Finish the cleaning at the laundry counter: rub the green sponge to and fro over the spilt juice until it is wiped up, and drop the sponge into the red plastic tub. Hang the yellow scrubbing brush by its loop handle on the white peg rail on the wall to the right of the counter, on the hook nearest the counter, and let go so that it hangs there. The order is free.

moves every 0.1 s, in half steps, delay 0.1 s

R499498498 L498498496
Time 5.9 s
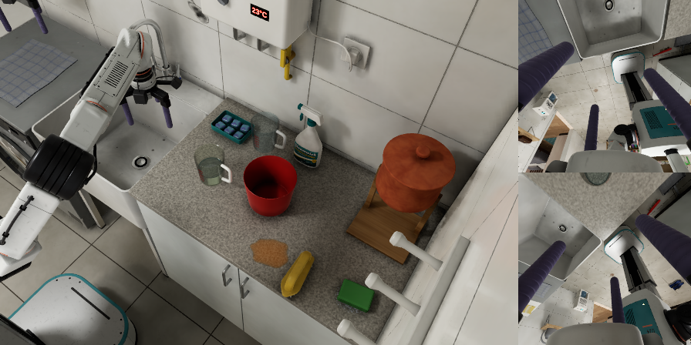C555 R422749474500600500582500442116e401681377 L323719544500600500582500442116e244679490

R510504488502500499500
R525514471503500496500
R544524451503498494500
R561532436503498494497e536524444
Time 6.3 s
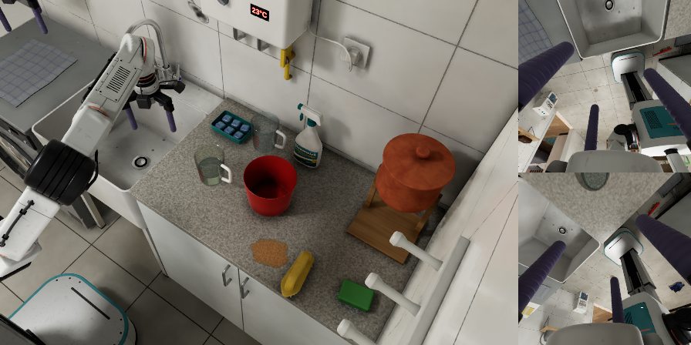C555 R427752469503600501582499443116e403682371 L323719544500600500582500442116e244679490

R571536428505498493500e540532435
R572540427505498493495e537536433
R572538427505498493500e533538435
R571538428504498491500e530542434
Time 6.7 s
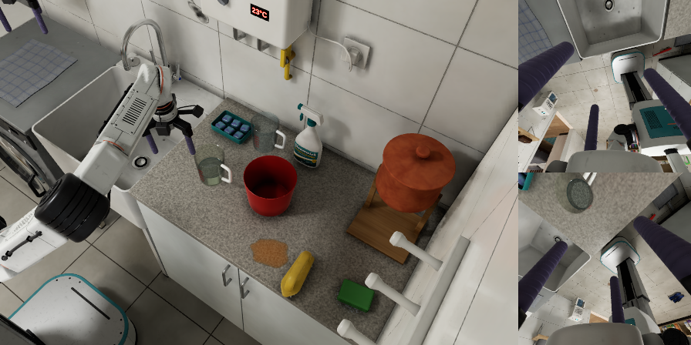C555 R441760454507600505583497444111e409688358 L323719543500600500582500442116e244679490

R571538428504498491500e529546435
R571538428504498491500e527550436
R571538428504498491500e523556438
R571538428504498491497e522562439
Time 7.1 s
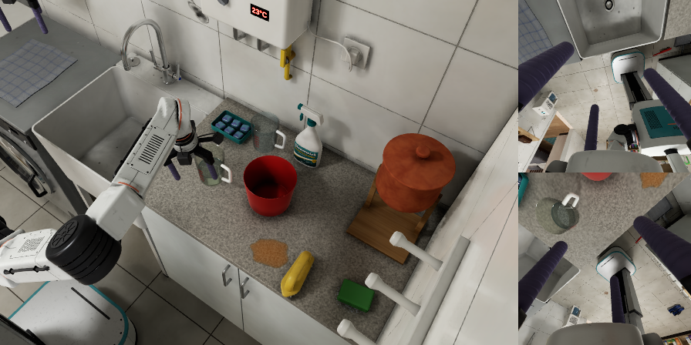C555 R459770436514599510584494445111e417702337 L323719543500600500582500442116e244679490

R563532435502500492500e517558448
R550524449501500493500e515552460
R540522456502500495500e520570465
R540522456502500495500e522588465
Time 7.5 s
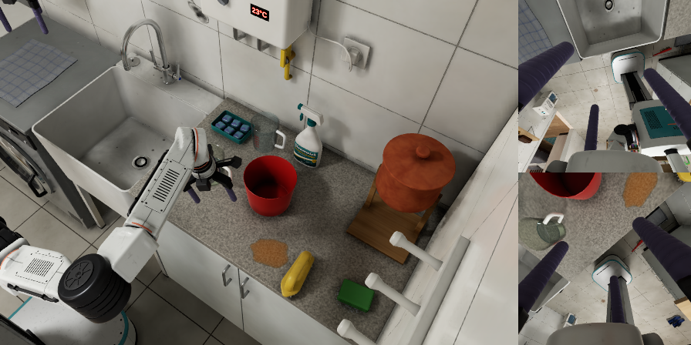C555 R471776425518598512584491446108e419712328 L323718543500600500582500442116e244679490

R545522453503498494500e521602466
R548524450503498494500e515606469 L497498499
R549526447501500493497e508598477
R554530444502500492500
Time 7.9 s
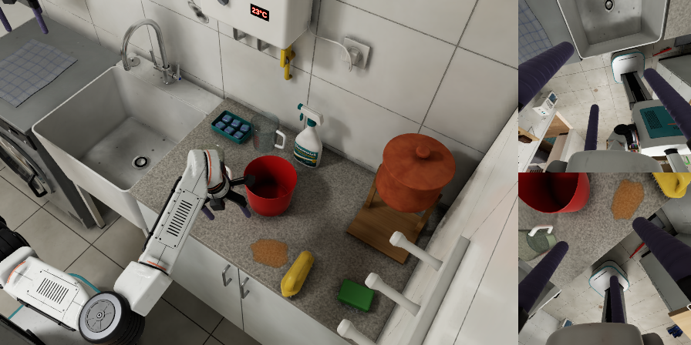C555 R483783413522596515584489447108e424742318 L323719543500600500582500442116e244680490

R558532439502498492500
R564534434502498492500e490572481
R569536429504498491497e482550475
R574540422504498491500e482534475
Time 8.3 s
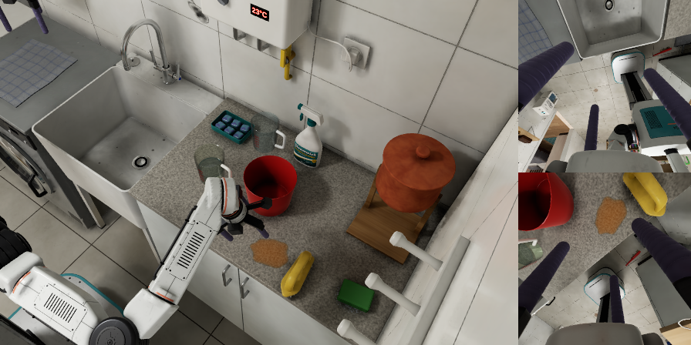C555 R496791400527594519584486448102e422760314 L323719543500600500582500442116e244679490

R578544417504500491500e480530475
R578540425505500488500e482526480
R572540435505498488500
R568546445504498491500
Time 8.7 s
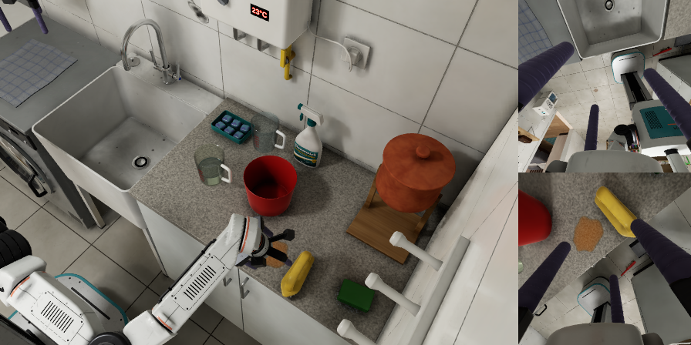C555 R514801383533592523584483448102e417767309 L323719543500600500582500442116e244680490

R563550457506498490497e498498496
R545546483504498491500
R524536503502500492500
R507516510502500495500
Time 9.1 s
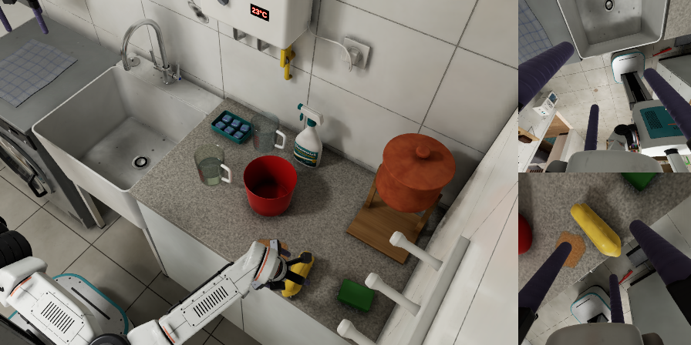C555 R524812377537589526583480449099e417766309 L323719543500600500582500442116e244680490

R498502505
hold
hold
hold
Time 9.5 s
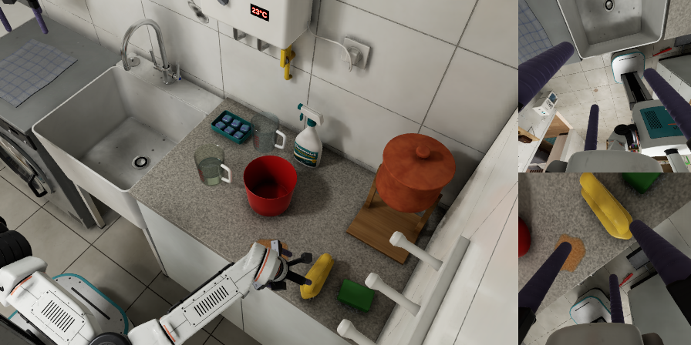C555 R525813378538589526583479449099e417766309 L323719543500600500582500442116e244680490

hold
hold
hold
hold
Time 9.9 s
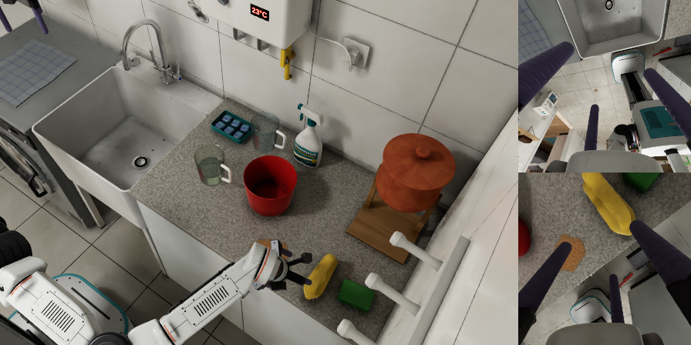C555 R525813378538589526583479449099e417766309 L323719543500600500582500442116e244680490

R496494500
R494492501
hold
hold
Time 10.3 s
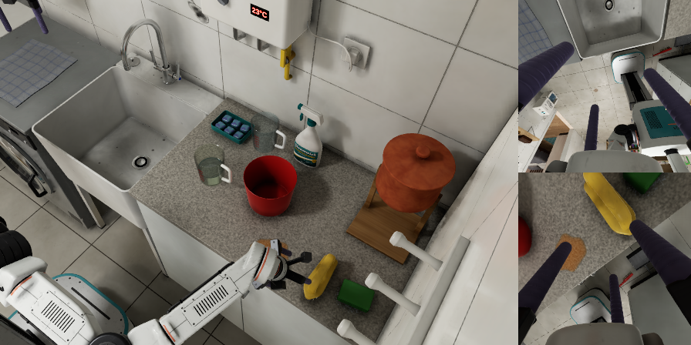C555 R524812378538589526583479449099e417766309 L323719543500600500582500442116e244680490

R499498498502500499497
R517502498
R536504499500502500489
R550504500500504500500
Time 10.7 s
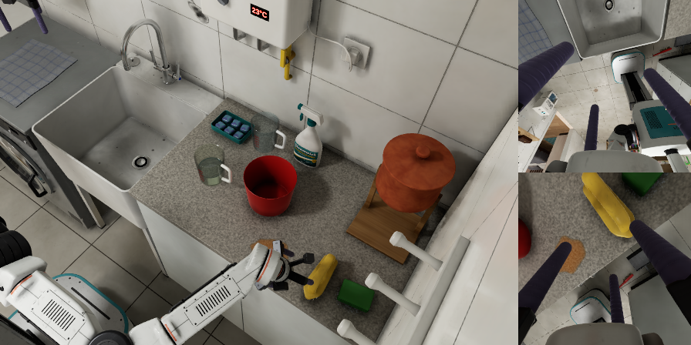C555 R529814378538589526583480448088e420762311 L323719543500600500582500442116e244680490

R557506497500504500494
R555510498499504498500
R548516501
R542524502501502497496e529442575
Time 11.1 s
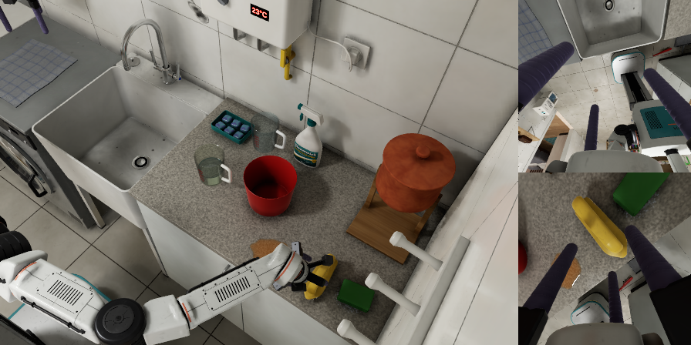C555 R541817378539589525582479446082e427746323 L323719543500600500582500442116e244680490

R532534508e527462576
R523540513e525486573
R516540512
R512532510
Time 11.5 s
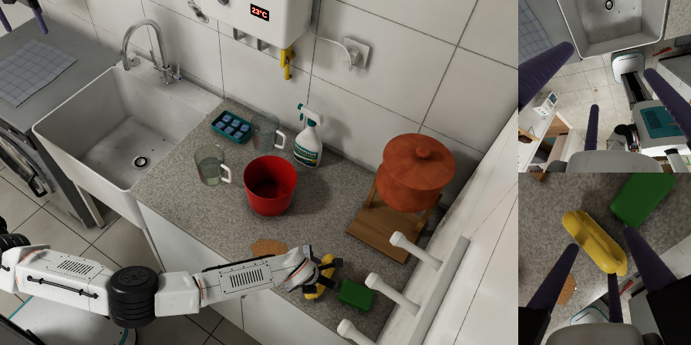C555 R548826380539589525581479446078e432742337 L323719544500600500582500442116e244679490

R505522504
R499508503500500500497
R496500500500500500497
R496496500502500499497
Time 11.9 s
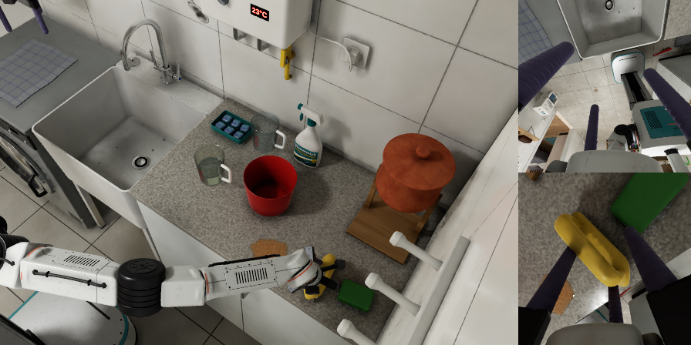C555 R550830381539589525581479446075e433743341 L323719543500600500582500442116e243679490

hold
R495496498500500500460
R495496498499500498460
R496496500499500498460
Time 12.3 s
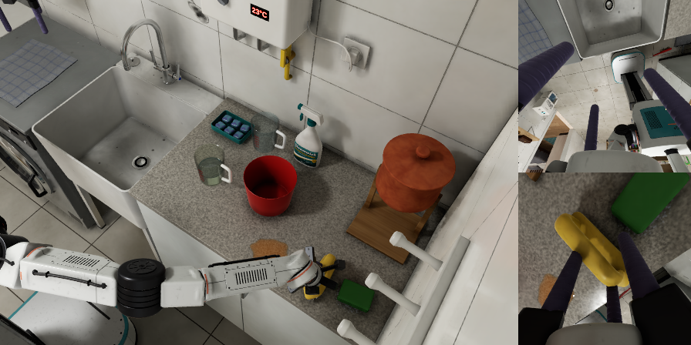C555 R550830381539588525581479445045e433744341 L323719543500600500582500442116e243679490

R495496498500500500490
R495496498500500500490
R496496497500500500490
hold
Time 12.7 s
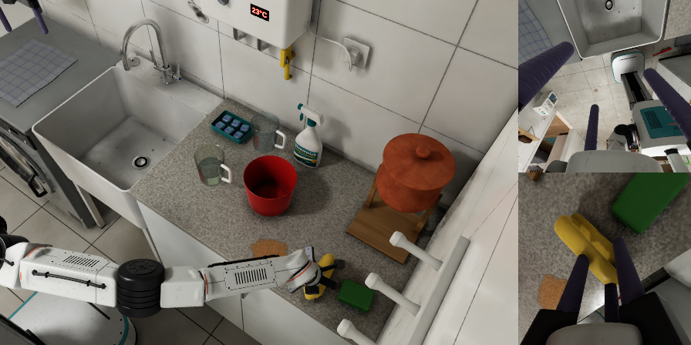C555 R550830381540588525581479445039e433743340 L323719543500600500582500442116e244679490

hold
hold
hold
hold
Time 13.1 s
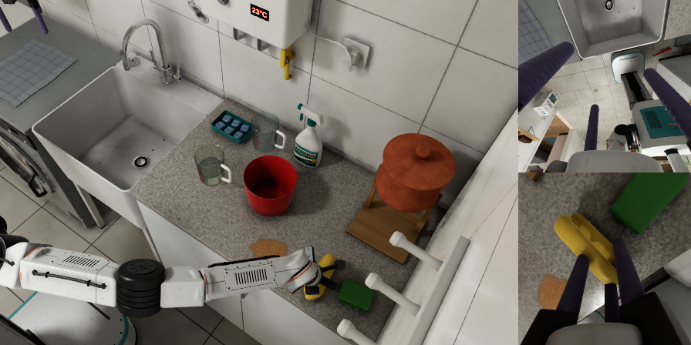C555 R550830381540588525581479445039e433744341 L323719543500600500582500442116e244679490

hold
R495496498
hold
hold
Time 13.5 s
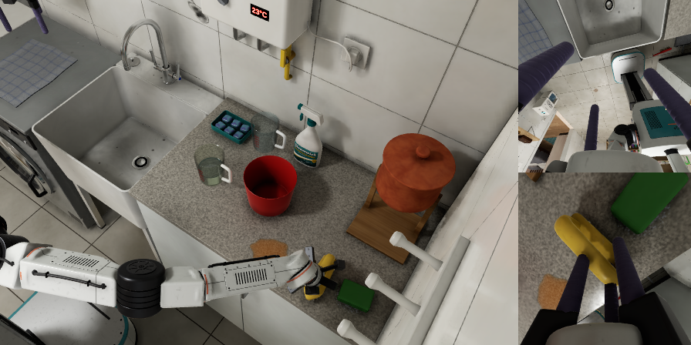C555 R550830381540588525581479445039e433744340 L323719543500600500582500442116e244679490

R495470496
R498442492
R496414488505502497500e492488468
R493396483511504494500e484502440
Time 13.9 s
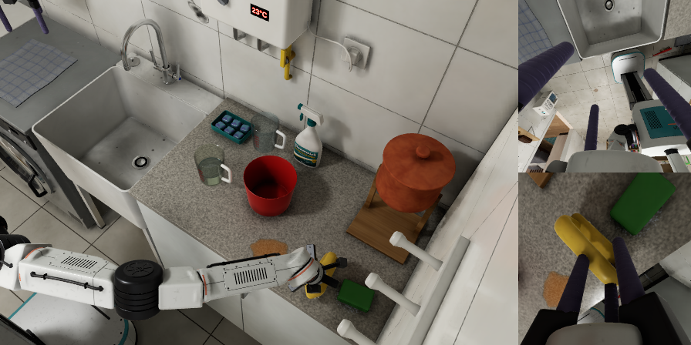C555 R550819379540588526581479445039e431741336 L324719544500600500582500442116e244680490

R493392479520504491500e478526425
R492394477526504489500e475546423
R492396472529506487500
R492394472531508486500
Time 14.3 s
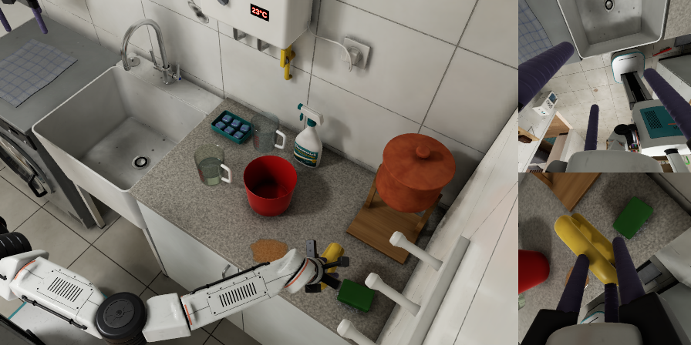C555 R549796374549578539577483438039e424750318 L323718543500600500582500442116e243679490

R491390475533508485500
R491388475532506483500
R489388474534506482500
R489386472534508484500
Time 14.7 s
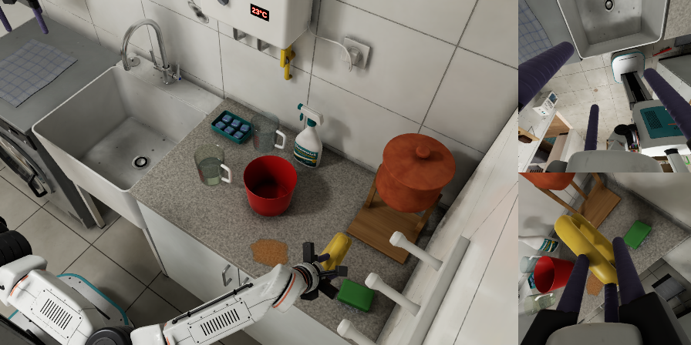C555 R548775369559563551572489432039e420759311 L323719543500600500582500442116e244679490

R491386471534506484500
R489386472533506485500e489514488
R489386472533508485500e489510488
R490384469534508484500
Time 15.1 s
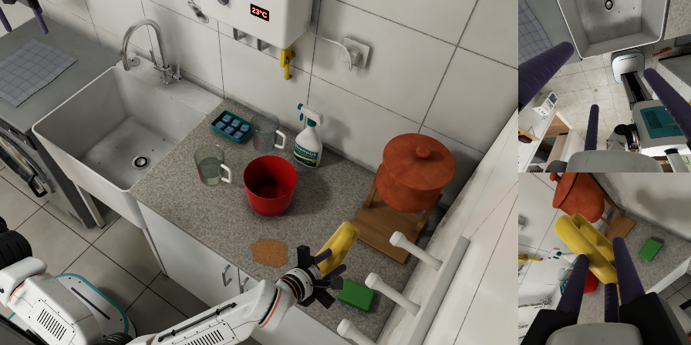C555 R547750362568540561567498426039e416766307 L323719543500600500582500442116e244680490

R489384467534506482500
R489384467534506482500e494500494
R489384467534508484500e496494493
R488386468534508484500e500500500
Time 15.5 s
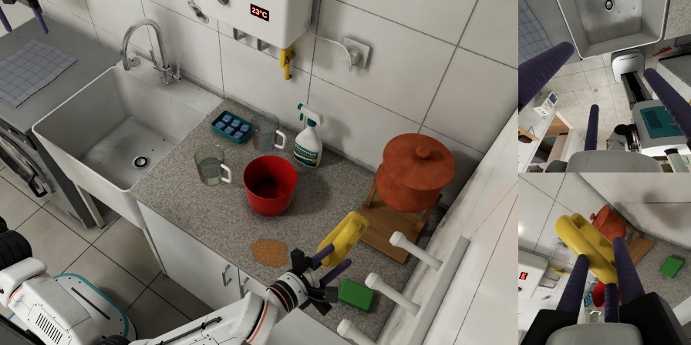C555 R545722354576512564563511423039e414767305 L323719543500600500582500442116e244680490

R487384466534508482500e503496501
R488384465534508482500e501486497
R488384465534508484500
R486384465534508484500
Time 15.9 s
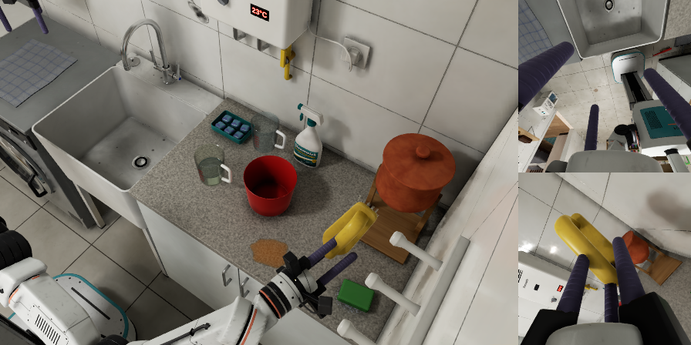C555 R543697347579486559561523424039e414765305 L323719543500600500582500442116e244679490

R486386465532506483500
R487392466530506484500
R488410470526506486500
R489434479519506490500
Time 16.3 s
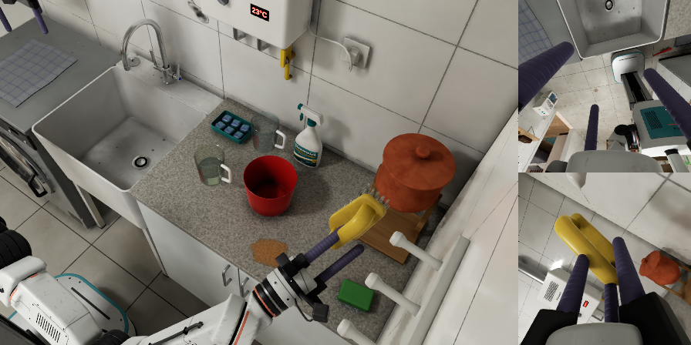C555 R541674339579465550561533428039e416761307 L323719543500600500582500442116e244679490

R491462487511504494500
Re499494498
R495494498502500499500
R496496500
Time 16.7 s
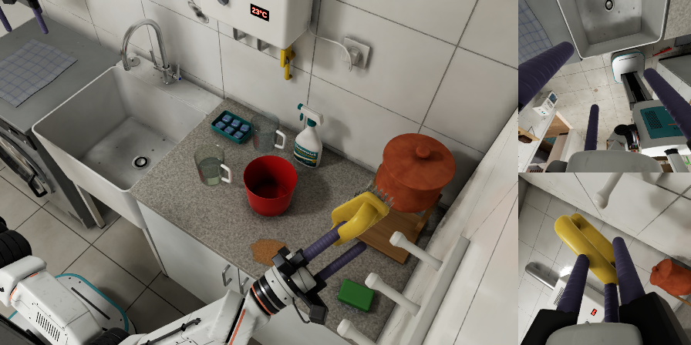C555 R540670338579460547560535428039e416760306 L323719543500600500582500442116e244680490

hold
R509496495501500502500
R524494485504500503500
R533496478
